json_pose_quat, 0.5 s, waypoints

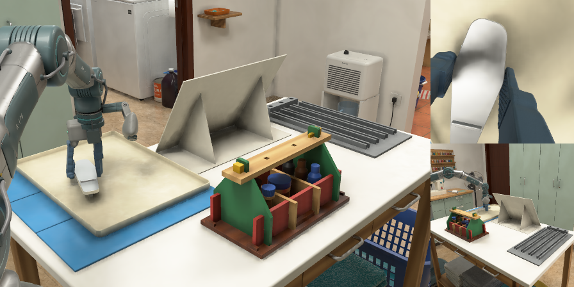R 513 562 897, -1 0 -100, 93 -36 0, 57. Base. Camera -40 -544 1513, 61 68 -41, 75 -67 -1
{"arm": {"position": [0.513, 0.562, 0.897], "rotation": [0.000, 0.826, 0.564, -0.004], "gripper": 0.057}, "base": [0.000, 0.000, 0.000]}

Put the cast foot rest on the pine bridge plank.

{"arm": {"position": [0.522, 0.513, 0.967], "rotation": [0.001, 0.766, 0.643, -0.003], "gripper": 0.047}, "base": [0.000, 0.000, -0.001]}
